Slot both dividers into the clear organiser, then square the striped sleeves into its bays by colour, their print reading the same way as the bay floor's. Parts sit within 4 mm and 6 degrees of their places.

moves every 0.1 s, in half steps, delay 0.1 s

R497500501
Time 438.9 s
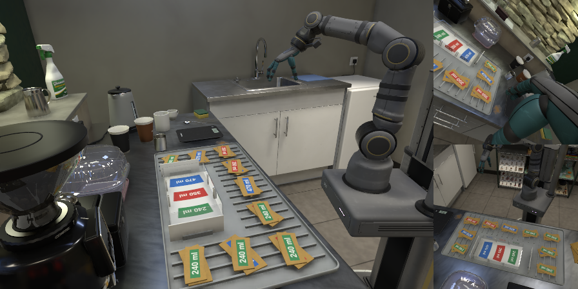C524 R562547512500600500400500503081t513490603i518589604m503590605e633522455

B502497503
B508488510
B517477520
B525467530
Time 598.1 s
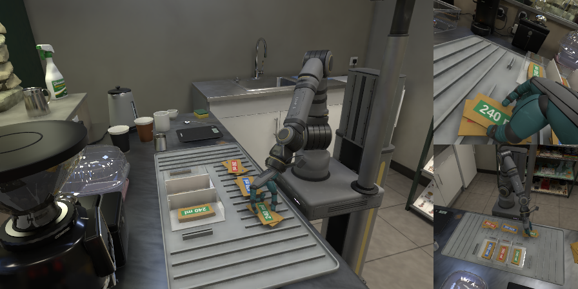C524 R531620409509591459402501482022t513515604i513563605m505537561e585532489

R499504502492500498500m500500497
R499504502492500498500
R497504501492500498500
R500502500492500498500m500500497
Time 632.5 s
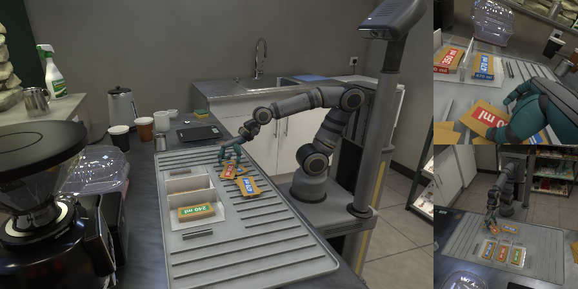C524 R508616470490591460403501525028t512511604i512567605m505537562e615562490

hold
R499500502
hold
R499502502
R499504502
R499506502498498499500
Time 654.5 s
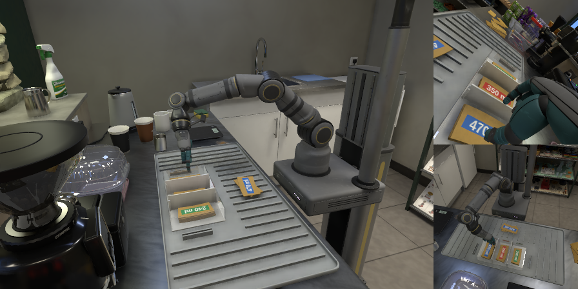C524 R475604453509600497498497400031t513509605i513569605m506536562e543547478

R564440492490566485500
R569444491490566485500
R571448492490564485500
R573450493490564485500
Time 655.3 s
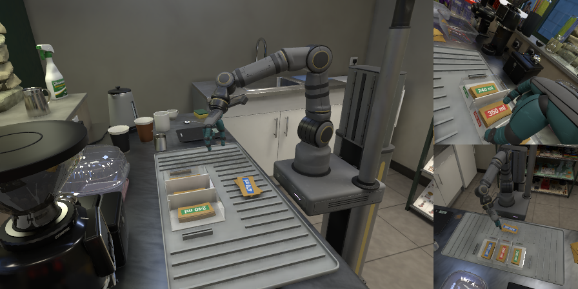C524 R499586449514596475427493432032t513509605i513570605m506536562e582527488

R584478490492564486500
R584484490491564488500
R577490490491558488500
R566494489492552489500
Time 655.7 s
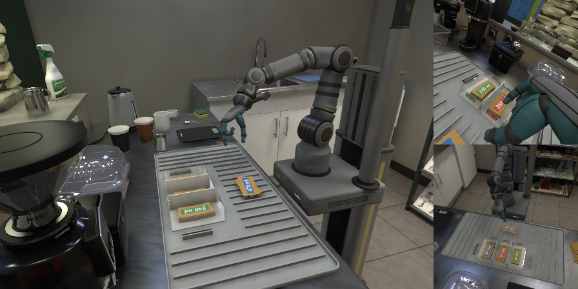C524 R513582446509593465406496465032t513509605i513570605m506536562e603528498

R551496492494540490500
R537500496495528493500
R520500497498516495500
R507500499499508497500
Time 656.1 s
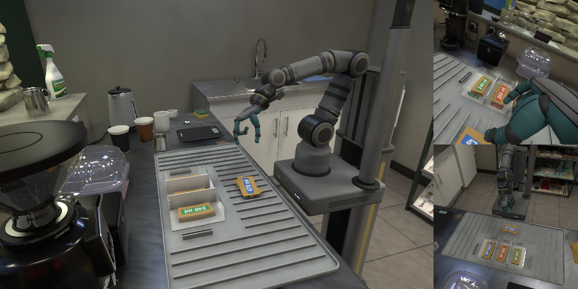C524 R522582445505591460401500487032t513509605i513570605m506536562e617533497

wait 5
R497500501
hold
hold
R497504501
R497514501e498512503
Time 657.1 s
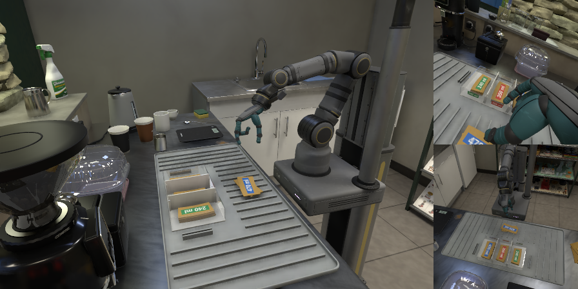C524 R523582445505591460401501489032t513509605i513570605m506536562e619534496

R497528501e498528503
R497542501e498544503
R497554501e499550502
R497562501e497552501
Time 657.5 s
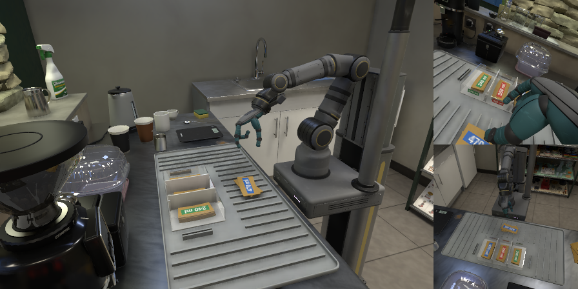C524 R522586445505591460401501489032t513509605i513570605m506536562e619537497

R497560501e500552500
R498558499e500552500
R500550500e500552500
R499550502e500552500
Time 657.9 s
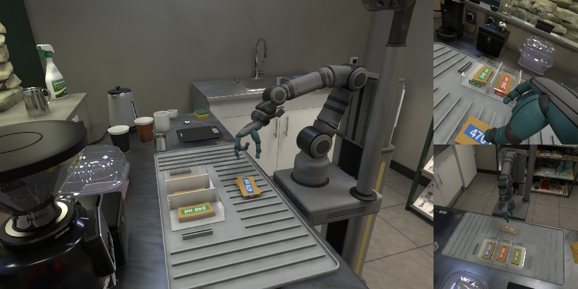C524 R522596445505591460401501489032t513509605i513570605m506536562e618546497

R499548502e500552500
R497552501e500552500
R497552501e500552500
R497550501e500552500
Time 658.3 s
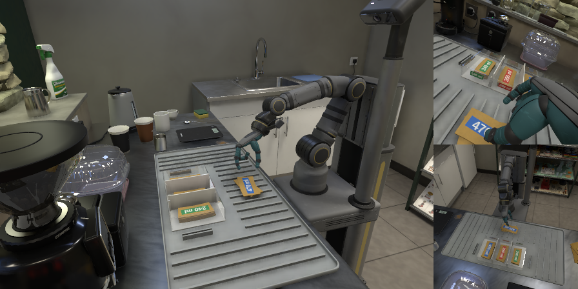C524 R522605445505591460401501489032t513509605i513570605m506536562e618555497

R497552501e500552500
R497548501e501552498
R500538500e503554499
R500522500e503538499
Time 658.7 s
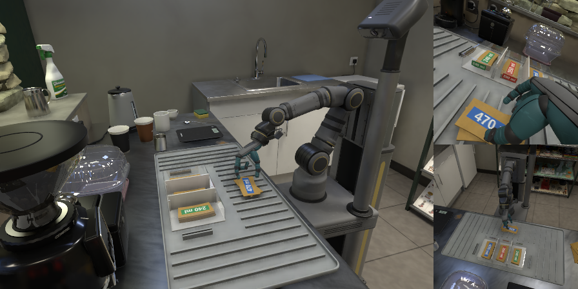C524 R522614445505591460401501489032t513509605i513570605m506536562e618564497

hold
hold
R497502501
hold
hold
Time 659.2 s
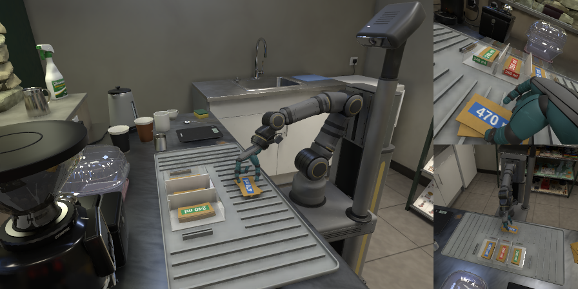C524 R522616445505591460401501489032t513509605i513570605m506536562e619569497

R498512499
R498520499
R498524499
R500518500
R499512502
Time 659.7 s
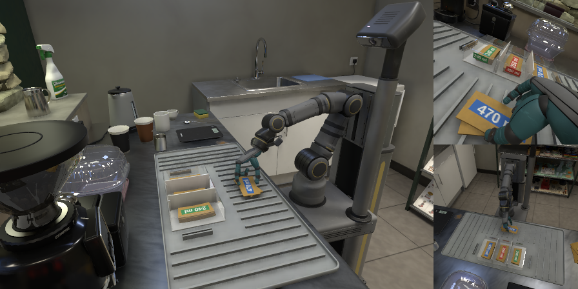C524 R522619444505591460401501489032t513509605i513570605m506536562e618569497

Rt500502500i500498500
R497504501498498499500t500503500i500496500
R497504501494498499500t499508499i500492499m500500498
R497504501492500498500t499510499i500490499m500500497
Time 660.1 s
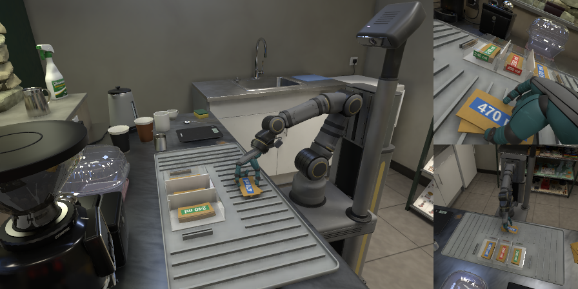C524 R522620445505591459401501489031t514509605i513569605m506536562e618569497

R499504502491500500500t499510499i500490499
R499504502491500500500t499510499m500500497
R499506502492500498500
R499506502492500498500m500500497
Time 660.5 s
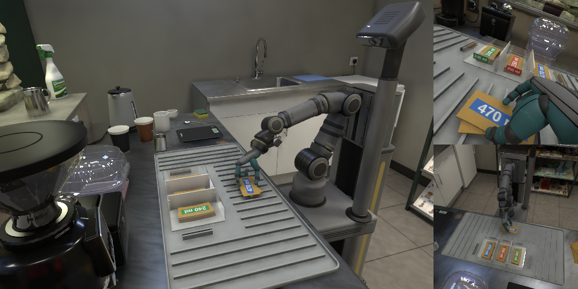C524 R522620445505589455401500489028t514511605i513567605m506537559e618569499

R499506502492500498500
Re494500519
Rm500500498e489502528
R498504499e484502537
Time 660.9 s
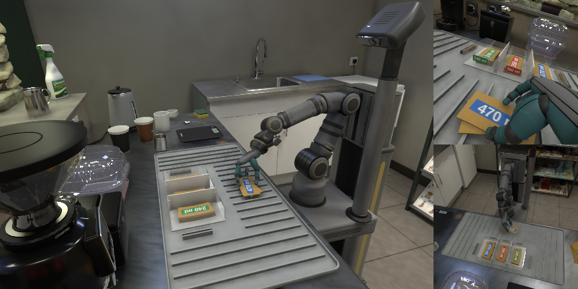C524 R522620445506587451401500489028t514511604i513567605m506537556e618569501

Re484502537
R498500499m500501498
R498494499e492502518
R498484499e497502514
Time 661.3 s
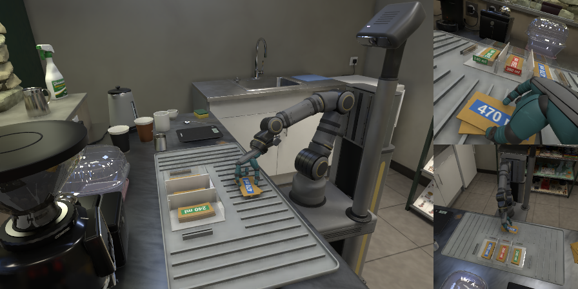C524 R522620445506587450401501489028t513512605i513567605m506537554e615569506

R499476502e498504512
R499480502
hold
hold
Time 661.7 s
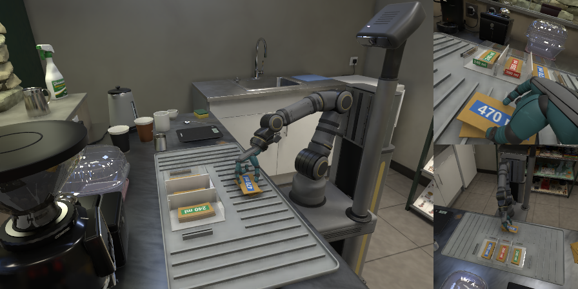C524 R523617445506587450401501489028t513512604i513567605m506538553e615570508

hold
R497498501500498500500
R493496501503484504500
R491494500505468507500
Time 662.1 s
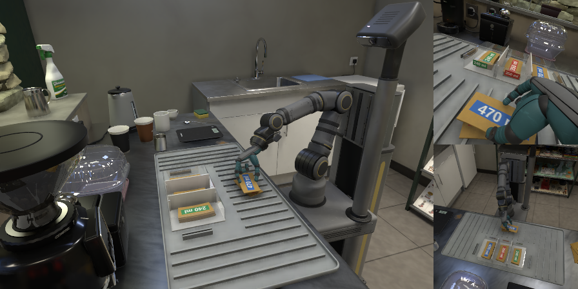C524 R522616445506587451401501488028t513512604i513567605m506538553e615570509

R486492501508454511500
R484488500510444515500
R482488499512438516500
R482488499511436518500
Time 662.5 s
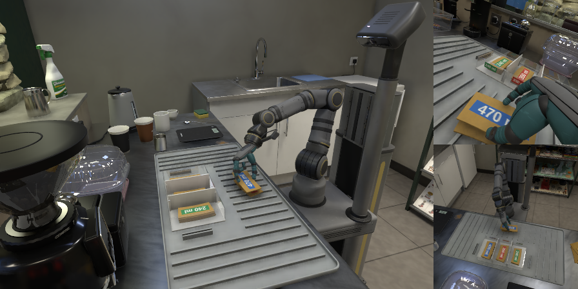C524 R521615445513590458408495462028t513512604i513567605m506538553e608569513

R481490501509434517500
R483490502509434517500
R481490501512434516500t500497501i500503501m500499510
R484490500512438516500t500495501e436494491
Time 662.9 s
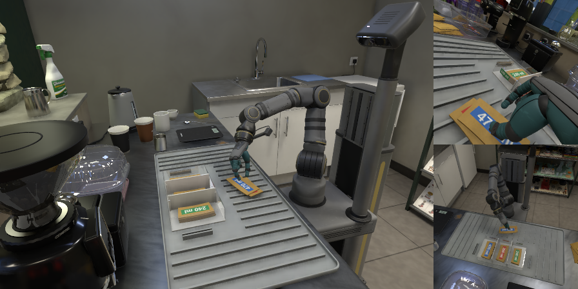C524 R518613445519593469430491429015t513520604i513559604m506537553e596568516

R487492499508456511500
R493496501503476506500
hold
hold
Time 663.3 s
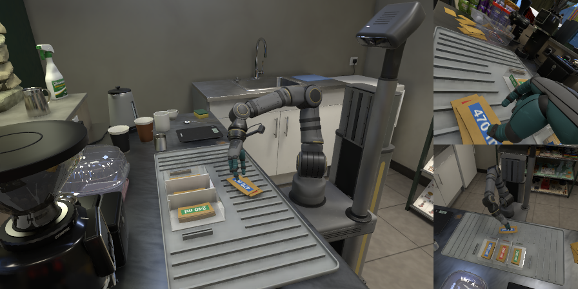C524 R516612445519596478450490414022t513515605i513563605m506537563e588567514

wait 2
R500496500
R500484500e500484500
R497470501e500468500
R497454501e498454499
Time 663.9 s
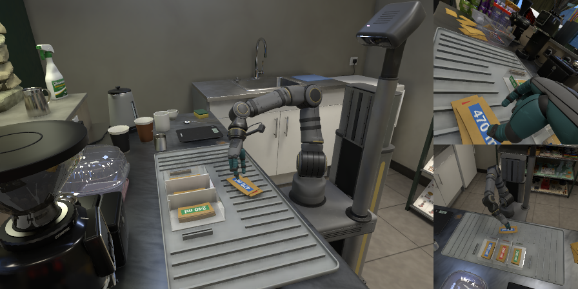C524 R516611445519596478450490414022t513515605i513563605m506537563e588566514

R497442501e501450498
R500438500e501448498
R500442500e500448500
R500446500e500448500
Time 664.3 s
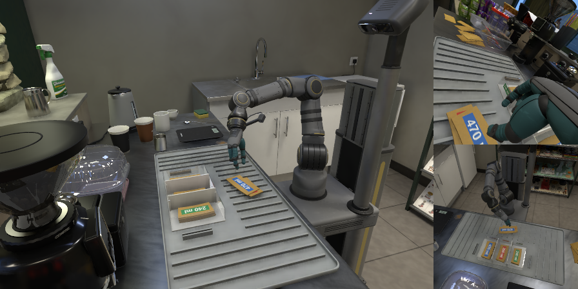C524 R516601445519596478450490414022t513515605i513563605m506537563e588558514

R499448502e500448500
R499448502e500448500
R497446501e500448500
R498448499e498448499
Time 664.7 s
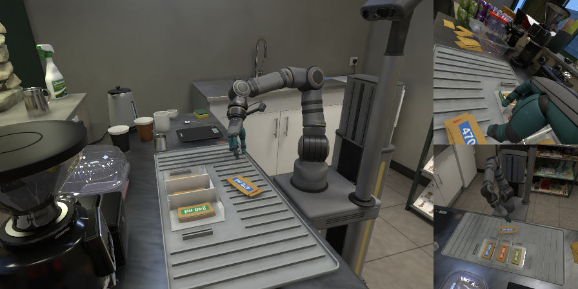C524 R516592446519596478450490414022t513515605i513563605m506537563e588549514

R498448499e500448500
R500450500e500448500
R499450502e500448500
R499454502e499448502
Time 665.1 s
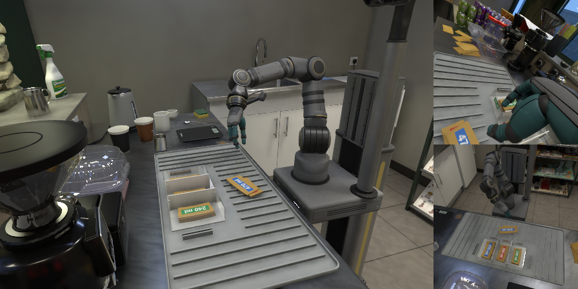C524 R516583445519596478450490414022t513515605i513563605m506537563e588540514

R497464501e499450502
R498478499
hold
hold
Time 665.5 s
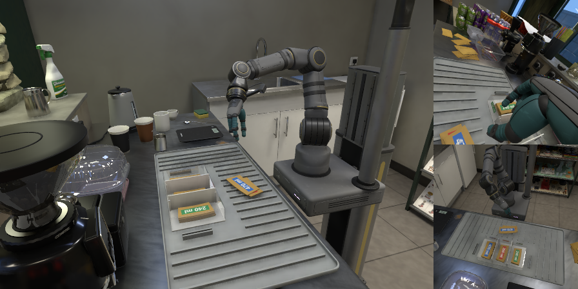C524 R516577445519596478450490414022t513515605i513563605m506537563e588532514

hold
R499518502499506497500t500499500i500501500
R501542503498516495500t500494500i500507500
R503574504499526490500
R504596505498534487500
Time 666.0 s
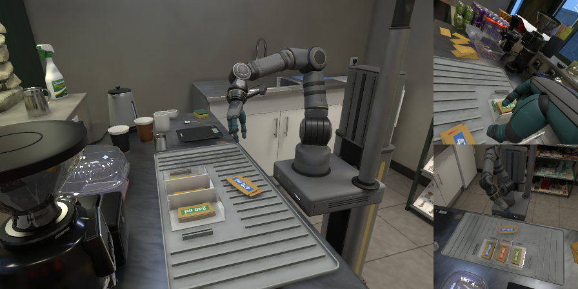C524 R516580445519595477447491415025t513514605i513565605m506537563e588532515

R503614506499540486500
R503624506500544484500
R503618506499542486500
R504606505498538487500
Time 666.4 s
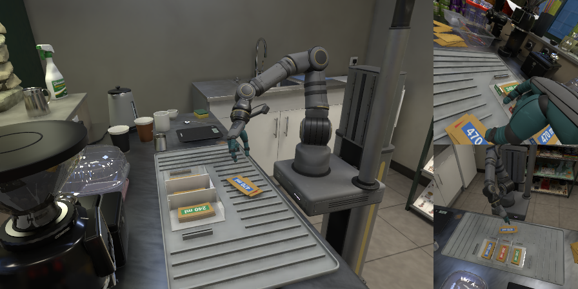C524 R517598446522593472430495429031t513510605i513570605m506537563e589532514

R503586506499530490500
R503566504500524491500
R501540503
hold
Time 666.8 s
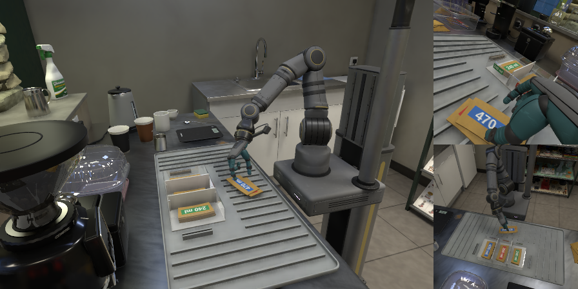C524 R518614446522591466417500444031t513509605i513570605m506537563e585531512

hold
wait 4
R498498499
hold
hold
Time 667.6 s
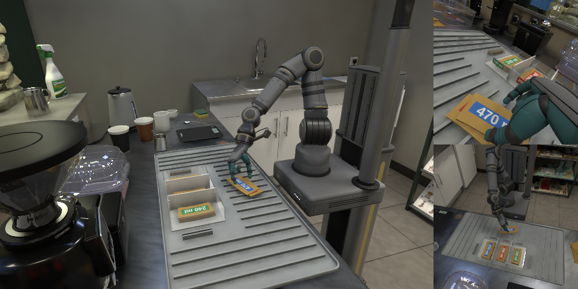C524 R518616446522591466416501446031t513509605i513570605m506537563e584531511

hold
R498502499
R498506499
R498508499498502499500
R500510500
R499510502
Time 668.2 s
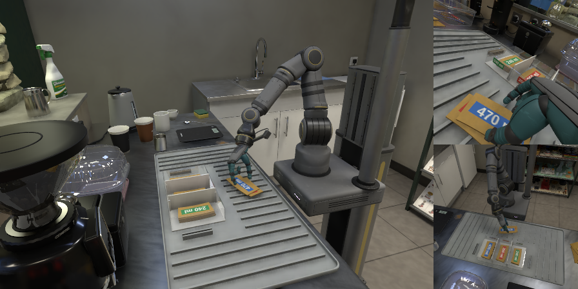C524 R518617446522591466415501447031t513509605i513570605m506537563e584531511

R499508502
R497508501
R498506499
R498506499
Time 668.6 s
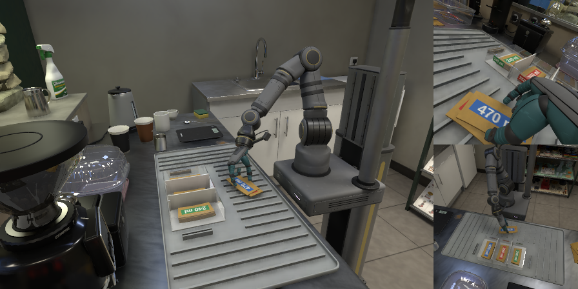C524 R518619446522591465415501447031t513509605i513570605m506537563e582531512

hold
R499506502
R499506502
R500506500
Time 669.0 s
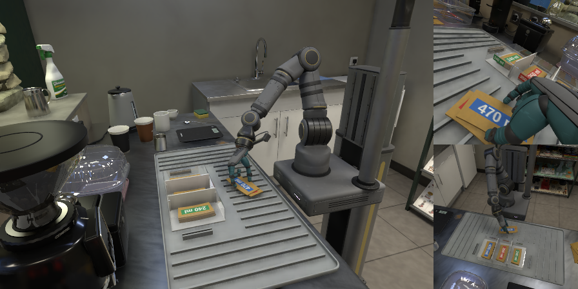C524 R518620446522591465415501447031t513509605i513570605m506537563e581532512

R500500500
Rt499499500i499499500
hold
hold
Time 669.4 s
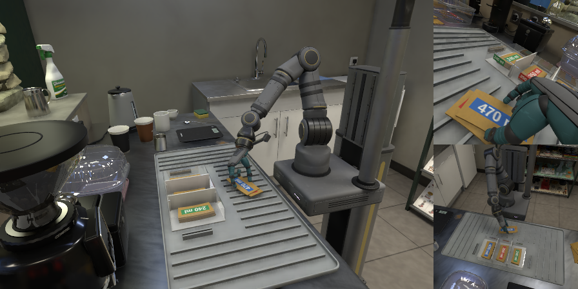C524 R518620446522591465415501447032t513509605i513570605m506537563e581532512

Rt499499500
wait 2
R500502500502500501500
R499504502t499502500i500498500
R499504502498500499500t500504500i501496500m500500499
R499504502495500497500t500509499i501492499m500500497
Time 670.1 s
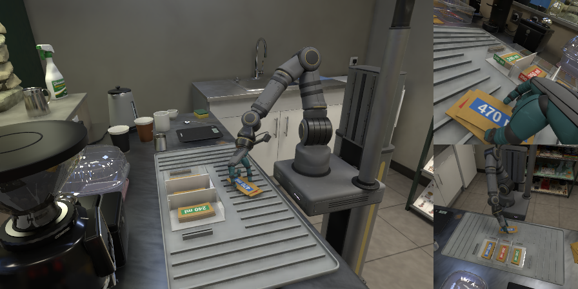C524 R518620446522591466415501447031t513509605i513569605m506537563e582532512

R497504501493500496500t500510499i501490499
R498504499493500496500t499510499i500490499m500500497
R498504499493500496500t499510499i500491499m500500497
R500504500494500494500
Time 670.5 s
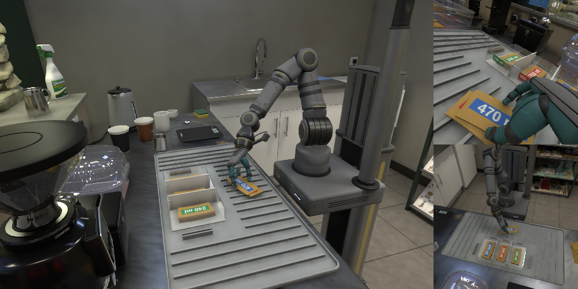C524 R518620446524590462415500447028t514511604i513567605m506537559e580533514

R499504502494500494500m500500497
R500504500493500496500
R500500500495500497500
R500494500t500510499m500500498
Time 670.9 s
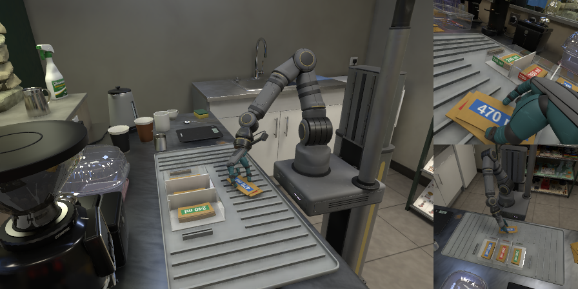C524 R518620446526587459415500447028t513511604i513567605m506537556e579534516

R498484499
R498476499
R499480502m500501498
R500488500
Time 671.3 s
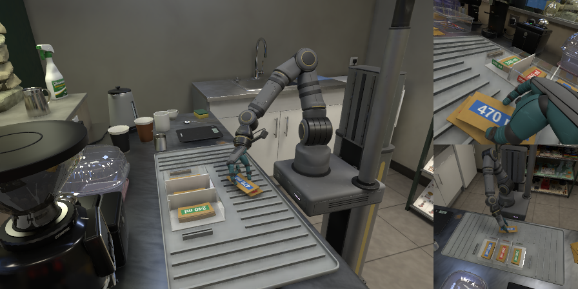C524 R518617446526587458415501447028t513511604i513567605m506537554e580533516

hold
hold
hold
R486482501502486505500
R473462503503470511500
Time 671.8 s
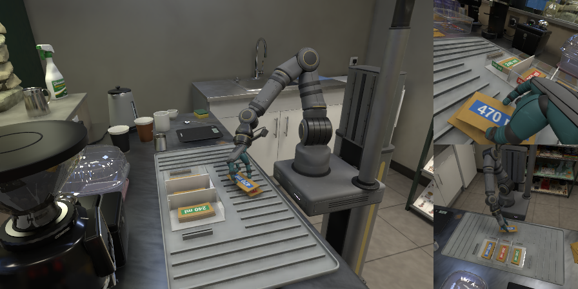C524 R518616446527587458415501447029t513511604i513567605m506538553e582533515

R457442503506454515500
R447434505508444518500
R434436507509440521500
R424444508508438523500
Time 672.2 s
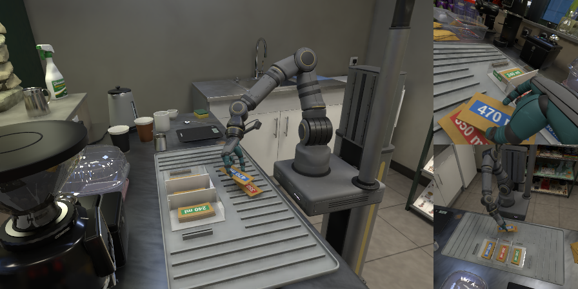C524 R512608447528590467429496429028t513511605i513567605m506538553e578533514

R416458510508438523500
R412472510509438521500
R409486511511438522500
R407494510510438524500
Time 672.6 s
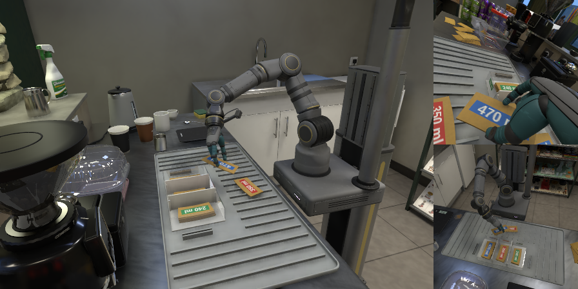C524 R499600449525595482461493408028t513511605i513567605m506538553e563539515

R407498510510438524500
R407500510510440524500
R417500508509446521500
R429500508508454518500
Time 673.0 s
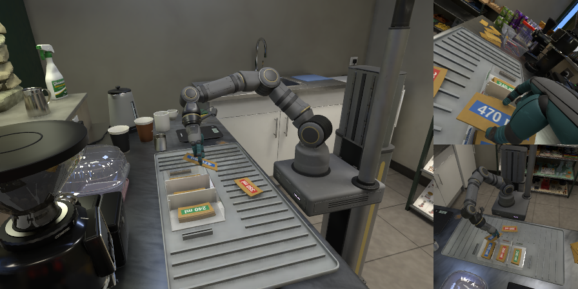C524 R483600451517598495498495400028t513511605i513567605m506538553e544551511

R446500506506464515500
R460498505503474511500
R476498502503484506500
hold
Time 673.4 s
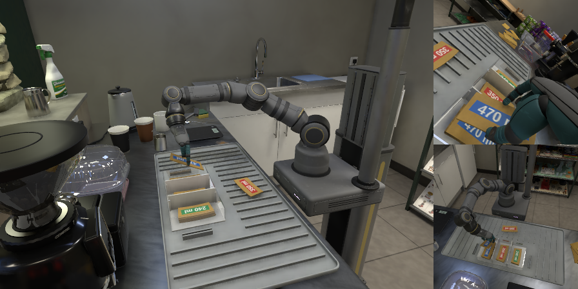C524 R472600453508600502522500403028t513511605i513567605m506538553e533562501

hold
hold
hold
hold
hold
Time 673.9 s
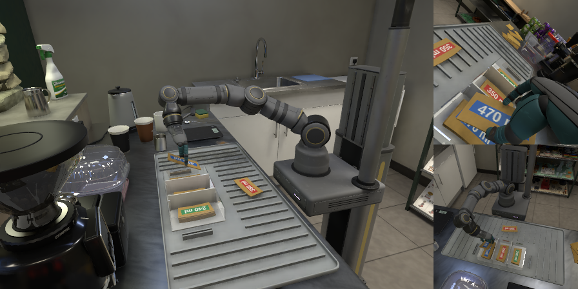C524 R470600453507600503526501403028t513511605i513567605m506538553e532564498

R501498503
hold
hold
R502500501
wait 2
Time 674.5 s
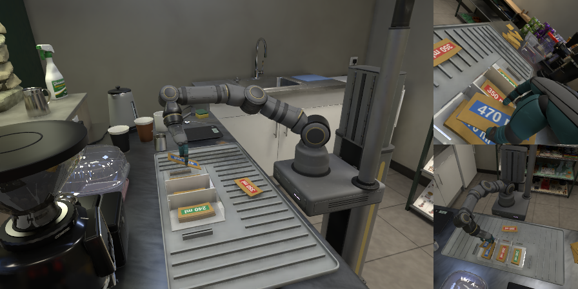C524 R471600453507600503525501403028t513511605i513567605m506538553e532563498

hold
R506522501497502501500
R510546503
R510564503e508498530
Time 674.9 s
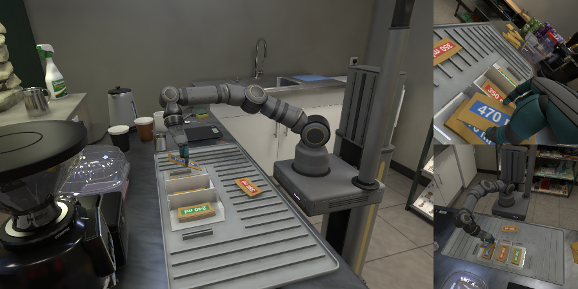C524 R471602453507600502525501403028t513511605i513567605m506538553e532563499

R502570501
R496564500
R491554500
R494536499
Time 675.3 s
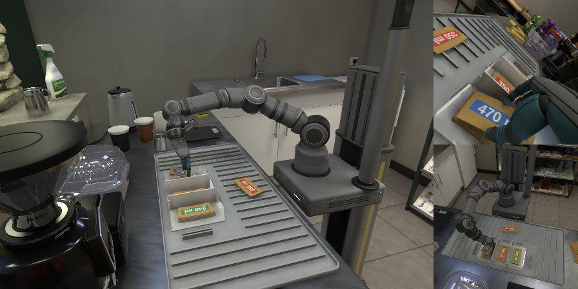C524 R471613453507600502525500403028t513511605i513567605m506538553e532564503

R498522499
R500510500
hold
R499500502501500503500t500507500i500494500m500500502
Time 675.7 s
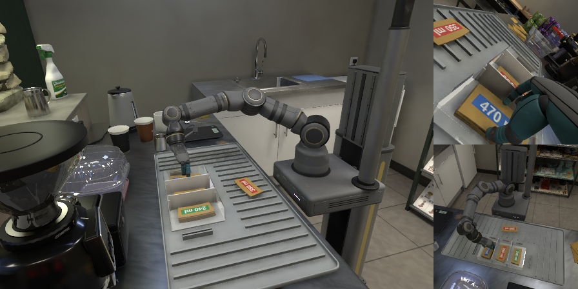C524 R471617453507600502525500403028t513511605i513567605m506538553e532566504

R500500500499500506500t500502500i500499500m500500505
Rt500498500i500502500m500499509
Rt499497500i500503500m500499507
hold
